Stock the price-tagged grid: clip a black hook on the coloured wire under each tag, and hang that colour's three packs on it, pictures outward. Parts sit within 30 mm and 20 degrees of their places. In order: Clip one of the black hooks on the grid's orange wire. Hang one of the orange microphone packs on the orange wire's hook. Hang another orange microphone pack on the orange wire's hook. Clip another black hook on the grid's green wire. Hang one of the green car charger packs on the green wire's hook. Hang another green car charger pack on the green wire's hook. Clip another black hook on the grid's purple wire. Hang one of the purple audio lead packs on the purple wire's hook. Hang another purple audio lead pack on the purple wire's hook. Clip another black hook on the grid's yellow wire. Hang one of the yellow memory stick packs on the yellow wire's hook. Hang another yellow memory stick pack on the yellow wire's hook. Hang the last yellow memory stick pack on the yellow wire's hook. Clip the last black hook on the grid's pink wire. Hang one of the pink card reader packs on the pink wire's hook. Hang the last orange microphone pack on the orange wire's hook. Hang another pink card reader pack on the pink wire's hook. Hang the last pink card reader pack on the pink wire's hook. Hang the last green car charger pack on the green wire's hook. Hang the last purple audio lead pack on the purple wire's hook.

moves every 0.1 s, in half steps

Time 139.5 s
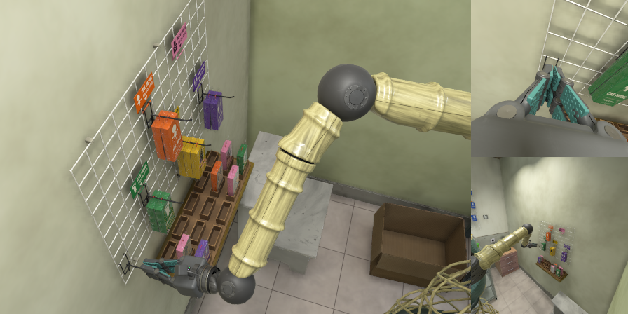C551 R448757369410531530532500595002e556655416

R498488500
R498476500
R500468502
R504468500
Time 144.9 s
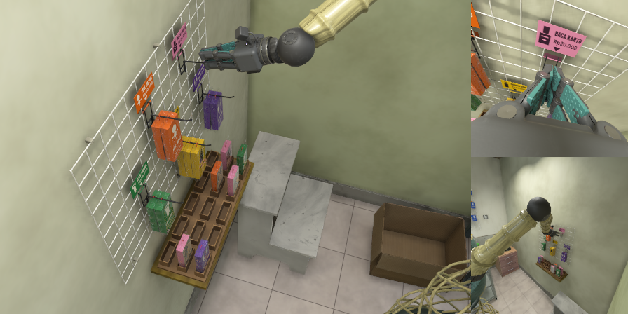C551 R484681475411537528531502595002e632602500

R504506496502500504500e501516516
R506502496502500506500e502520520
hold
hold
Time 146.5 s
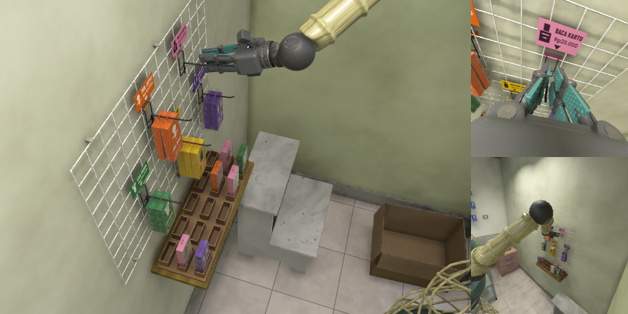C551 R484682475410534528531502595019e631605502

hold
R500498500500500500518
R510496497
R527492490502500500500
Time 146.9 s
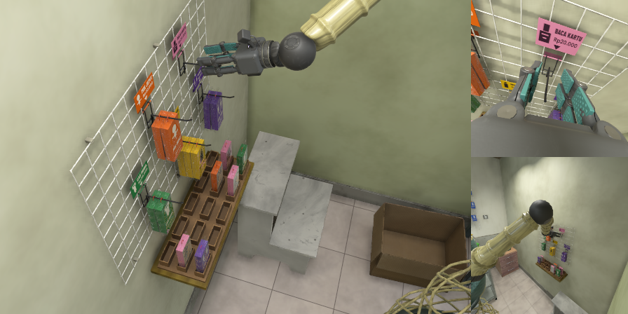C551 R485682475410534528531502595038e632605503

R539488487500502500500
R545490483498504500500
R537510485492508501500
R525540490482516501500e489522515
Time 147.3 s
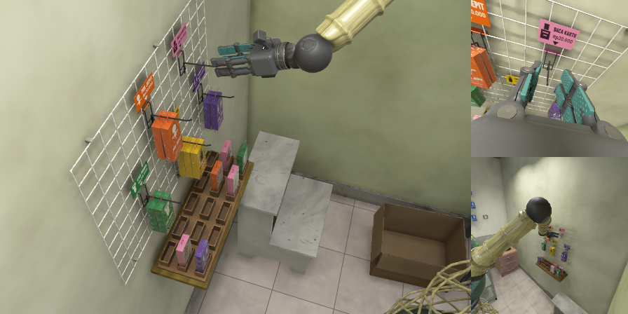C551 R494681472411534530534505594038e637603503

R514574495472524500500e467540517
R512600497464532499500e449550516
R512612495458534499500
R513614493454534496500
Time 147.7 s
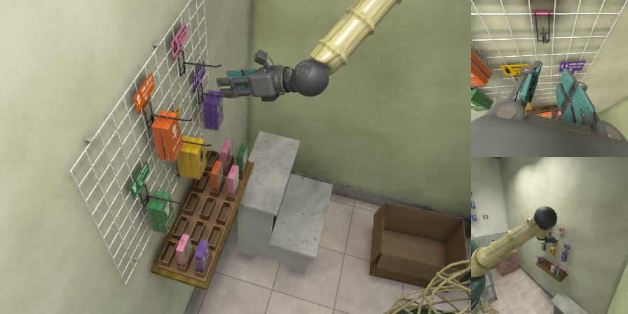C551 R497701471419544539554528580038e627614507

R512616495454534492500
R510616495455534488500e453556510
R506612494455534484500e457556511
R508610497455532480500
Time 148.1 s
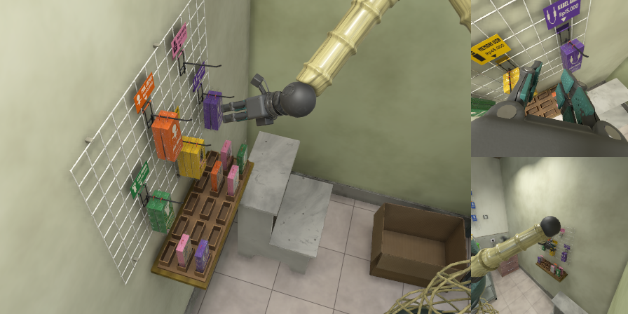C551 R499727470435564540575545549038e616626509

R506600494457530481500
R506592494460530479500
R504584494464528477500
R502580496466526475500e472548504
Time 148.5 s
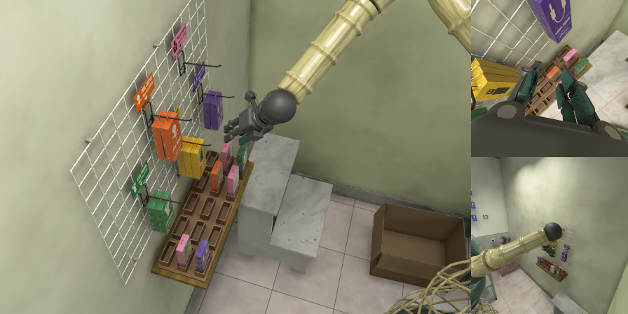C551 R500749469455584531589542515038e609635509

R502576498466526473500
R502574498468528473500
R502568496470526474500
R500564496472526472500
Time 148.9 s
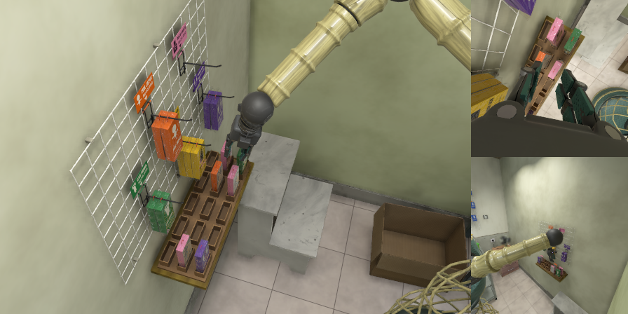C551 R501763469476596518596526490038e602647510

R496558500476524472500
R492554501478522474500
R488540501483516483500
R488520503493508491500
